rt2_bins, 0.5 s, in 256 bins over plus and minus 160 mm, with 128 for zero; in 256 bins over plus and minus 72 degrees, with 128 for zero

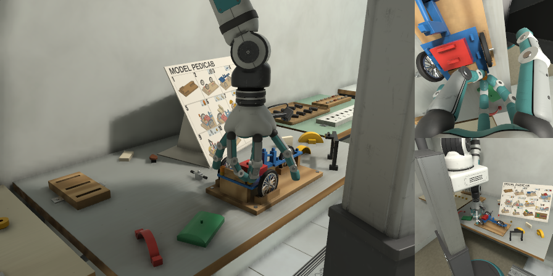R 191 149 78, -7 1 -100, -66 75 5, 5, tips 0 -9 145, 89 -29 145, 7 10 146, -6 9 145, -89 -29 145. Base. Camera -407 510 388, 87 -38 -31, -41 -91 0

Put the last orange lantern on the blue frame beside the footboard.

0 128 128 127 128 128 128 255 127 104 147 128 128 128 146 153 155 111 149 150 128 128 128 128 128 128
